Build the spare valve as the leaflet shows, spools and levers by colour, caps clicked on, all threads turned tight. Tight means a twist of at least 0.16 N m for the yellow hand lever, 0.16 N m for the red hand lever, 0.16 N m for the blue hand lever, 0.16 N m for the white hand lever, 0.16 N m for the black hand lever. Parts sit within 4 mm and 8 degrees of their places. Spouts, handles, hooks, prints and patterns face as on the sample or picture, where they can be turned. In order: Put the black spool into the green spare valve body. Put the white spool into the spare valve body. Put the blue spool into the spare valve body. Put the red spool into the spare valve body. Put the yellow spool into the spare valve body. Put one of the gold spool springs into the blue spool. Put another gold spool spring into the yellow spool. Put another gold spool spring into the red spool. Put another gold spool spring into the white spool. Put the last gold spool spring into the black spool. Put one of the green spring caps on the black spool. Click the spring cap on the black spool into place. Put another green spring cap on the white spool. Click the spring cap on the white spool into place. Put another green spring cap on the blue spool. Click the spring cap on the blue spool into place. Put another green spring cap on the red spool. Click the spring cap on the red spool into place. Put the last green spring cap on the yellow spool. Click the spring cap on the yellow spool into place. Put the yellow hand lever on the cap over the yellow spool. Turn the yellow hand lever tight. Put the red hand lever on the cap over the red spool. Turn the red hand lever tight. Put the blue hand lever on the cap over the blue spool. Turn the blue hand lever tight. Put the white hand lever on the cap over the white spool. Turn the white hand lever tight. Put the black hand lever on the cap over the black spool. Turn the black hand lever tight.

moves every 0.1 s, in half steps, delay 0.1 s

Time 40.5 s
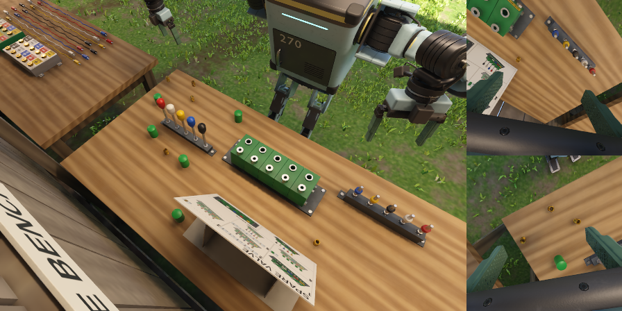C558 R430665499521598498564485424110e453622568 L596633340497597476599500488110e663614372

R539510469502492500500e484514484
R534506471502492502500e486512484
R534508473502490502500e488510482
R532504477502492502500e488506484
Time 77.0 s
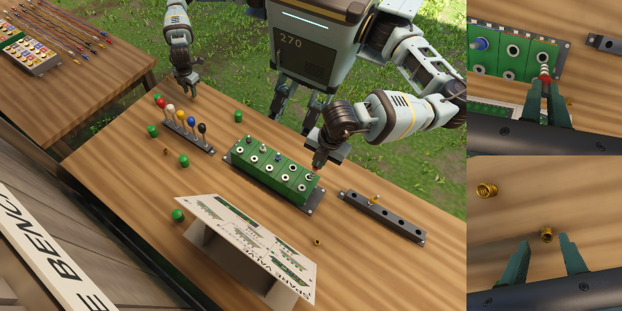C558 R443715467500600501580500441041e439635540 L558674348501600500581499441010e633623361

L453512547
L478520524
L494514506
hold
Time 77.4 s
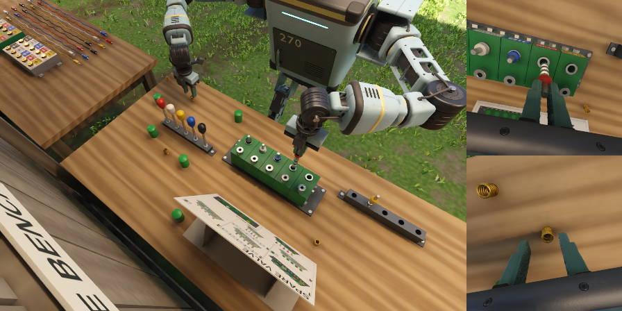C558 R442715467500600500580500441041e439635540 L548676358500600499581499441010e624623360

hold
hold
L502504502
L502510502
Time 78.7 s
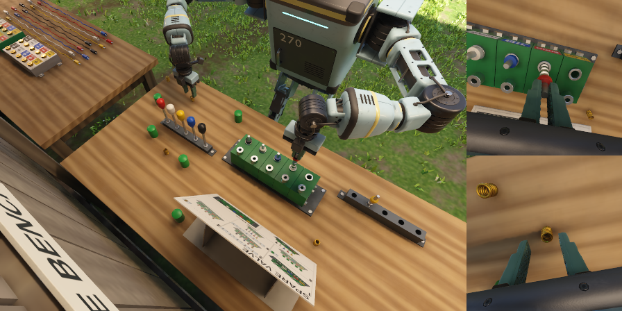C558 R442715467500600500581500441041e439634540 L548682359500600500581500441010e624626360

L500522500
L500538500
L500550500
L500554500
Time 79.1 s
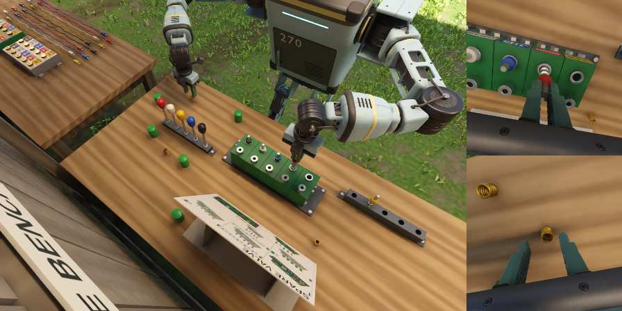C558 R442715467500600500580500441041e439634540 L548688359500600500581500441010e624630360

L500546500
L500534502e498510500
L500520500e498502500
L500508500
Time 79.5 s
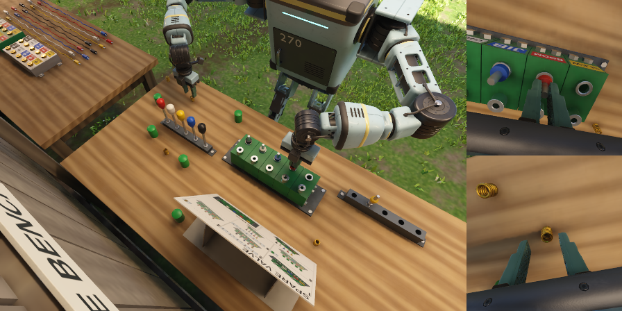C558 R442715467500600500581500441041e439635540 L548698359500600500581500441010e623633360

L500504500500500500518
hold
hold
hold
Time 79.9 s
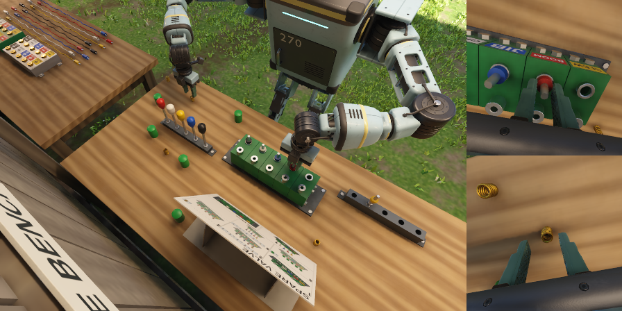C558 R442715467500600500580500441041e439635540 L548698359500600500580500441028e623634360

L500496500
L500482500
L502464500
L508436496
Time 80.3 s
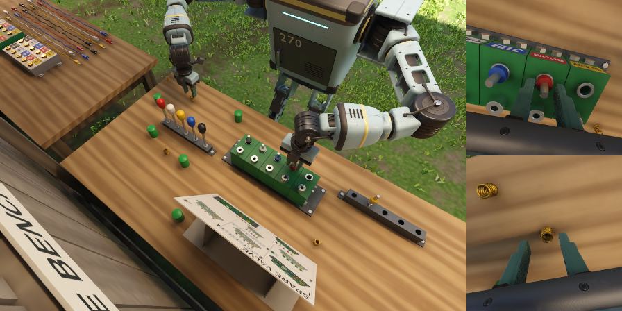C558 R442715467500600500581500441041e439635540 L548696359500600500580500441028e624632360

L518416492
L546426479
L573454467e570476507
L591486457e586488513
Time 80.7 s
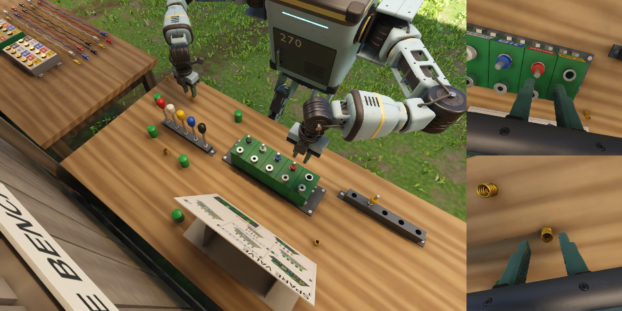C558 R442715467500600500580500441041e439634540 L553682357500600499580500441028e629627360

L595510456
L597520456
L597522456500500500504
L597522458
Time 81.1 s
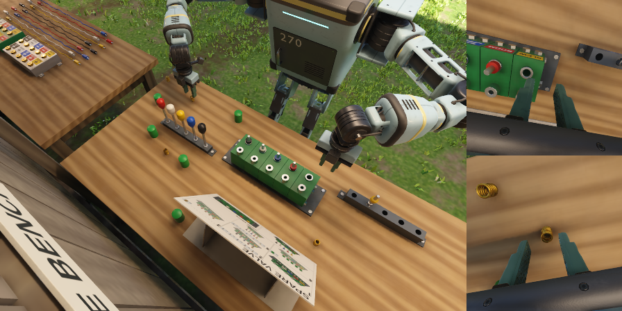C558 R442715467500600500580500441041e439634540 L573682347500600500581500441028e648627364

L597522458
L597522456
L597522456
L593522458
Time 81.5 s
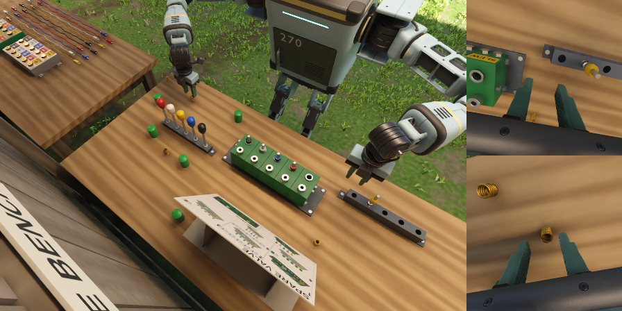C558 R442715467500600500580500441041e439634540 L595686338500600500580500441032e663629371

L585524461
L558528473
L526530486
L508520494
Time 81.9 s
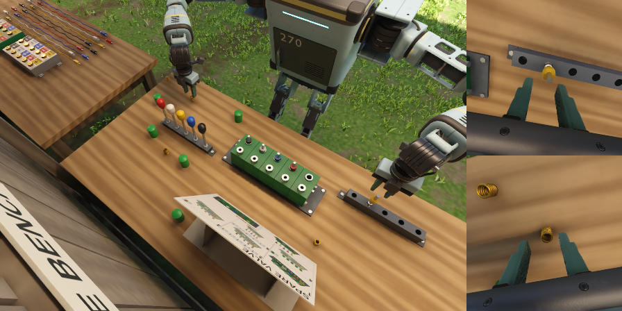C558 R443714467500600500580500441041e439634540 L612692331500600500580500441032e672630377

hold
hold
L498514500
L498530500e492498494
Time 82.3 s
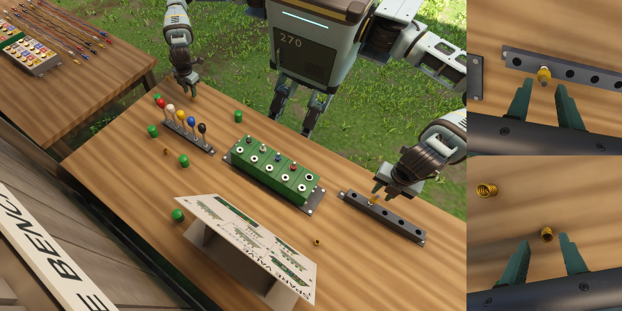C558 R442714467500600500580500441041e439634540 L613695330500600500580500441032e672631377

L498536500
L498530498
L502522500
hold
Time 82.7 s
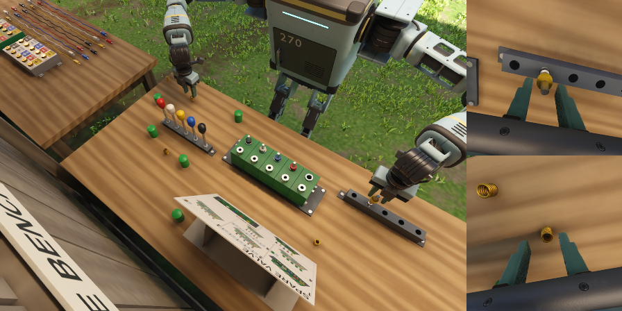C558 R442715467500600500580500441041e439634540 L613701330500600500580500441032e671631376

hold
L498500502500500500468
hold
L500500500
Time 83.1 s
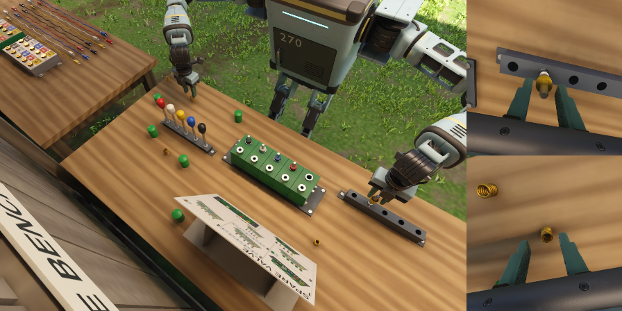C558 R442715467500600500580500441041e439634540 L613702330500600500580500441020e671631376

hold
L500496500
L500484500
L500464500
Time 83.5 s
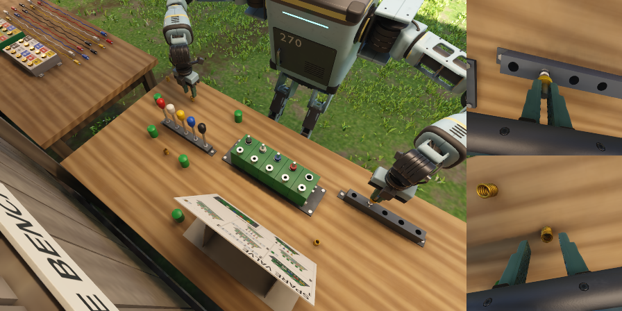C558 R442715467500600500580500441041e439634540 L613702330500600500580500441010e671631376

L498434500
L492410502
L472408512
L446424521
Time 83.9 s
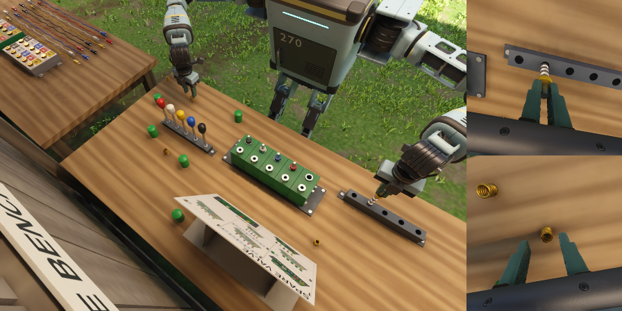C558 R442714467500600500580500441041e439634540 L612686330500600500581500441010e672628376

L422450529
L405472536e445488465
L401486538e439488465
L401486538e431490465
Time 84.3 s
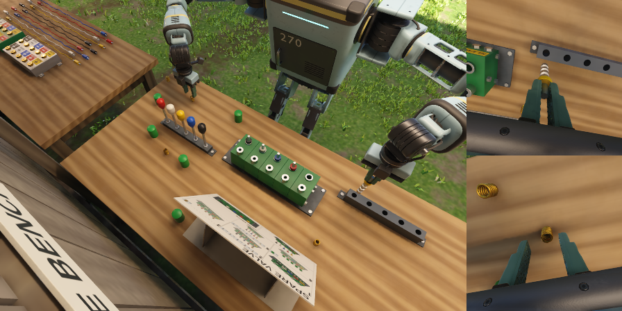C558 R442715467500600501581500441041e439635540 L594677337500600500580499441010e660625369

L401486540e425492467
L401488540e422494471
L403488538e420492475
L413494533e424494481
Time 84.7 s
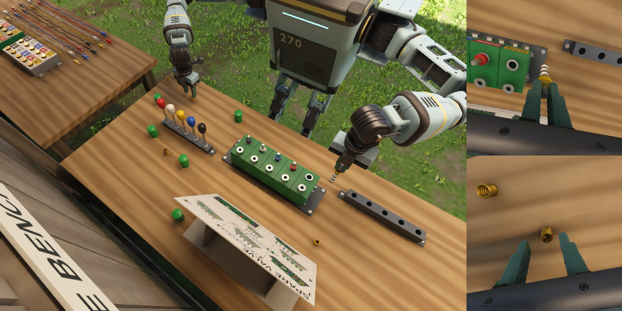C558 R442714467500600500580500441041e439635540 L575674344500600500580499441010e648624364

L440508523e444502487
R500500500 L470518512e476506496
L492518504
hold
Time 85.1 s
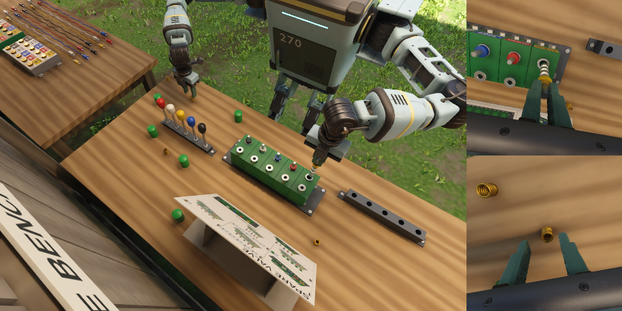C558 R442715467500600501580500441041e439635540 L561676349500600500580500441010e636624361

hold
hold
L500504500
L500510500
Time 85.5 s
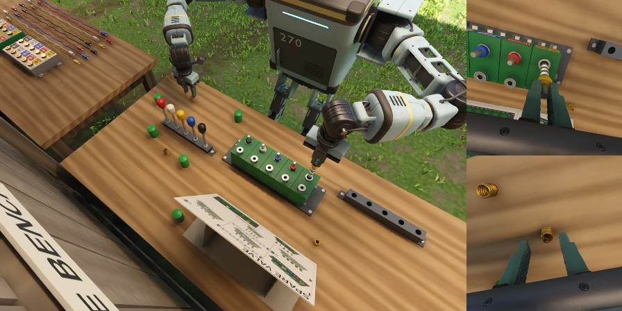C558 R442715467500600500580500441041e439634540 L561677349500600500580500441010e636624361

L500514502
L500516502
L500516500
L500514498
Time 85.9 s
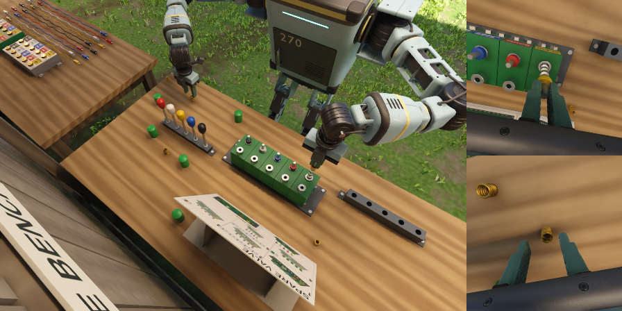C558 R442715467500600500581500441041e439634540 L561680350500600500580500441010e636626361

L500510500
hold
hold
hold
L500508500
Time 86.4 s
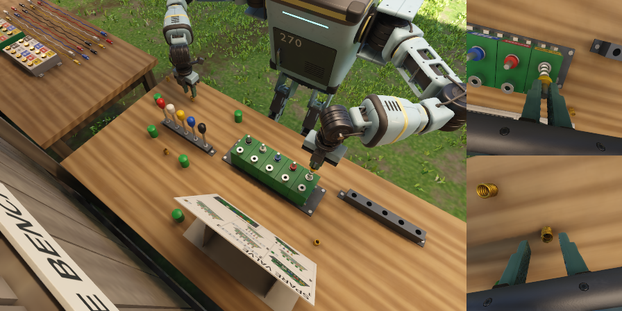C558 R442715467500600500580500441041e439634540 L561682350500600500580500441010e636627361

L500522500
L500540500
L500550500
L500552500
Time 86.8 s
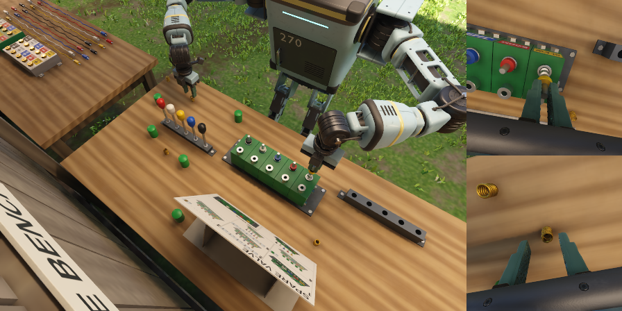C558 R442715467500600500580500441041e439634540 L561688350500600500580500441010e636629361

L500546500
L500534500
L500522500e498502500
hold
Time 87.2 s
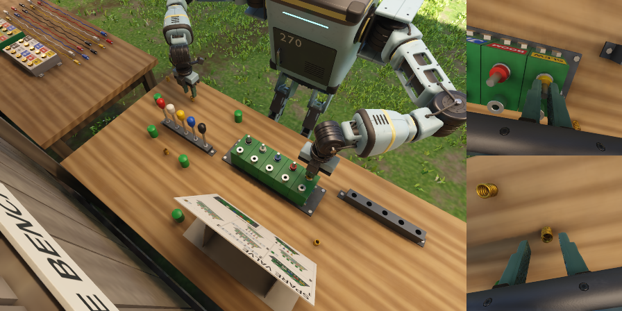C558 R442715467500600500580500441041e439634540 L561697349500600500580500441010e636633361

L500502500500500500518
hold
hold
hold
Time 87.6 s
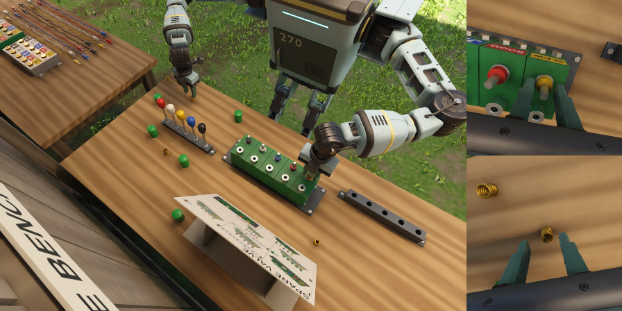C558 R442715467500600500580500441041e439634540 L561698349500600500580500441028e636633361

R500502500 L500498500
R504516498 L500488500
R506530494 L500472500
R504536496 L500450500
R502534498498500502460 L506432496
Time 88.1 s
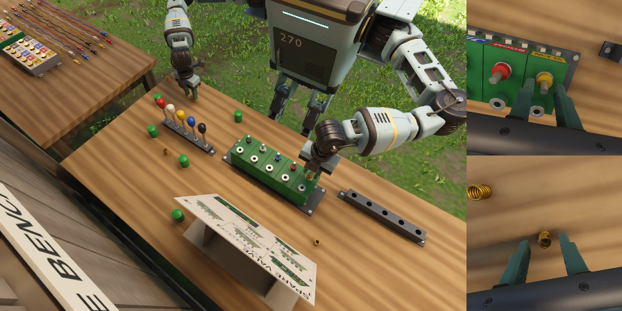C558 R443719466500600500581500441041e439636538 L561694350500600500580500441028e636632361

R500522502 L522428482
R500508500500500500500 L541444469
L549480461502498500500
L547514463
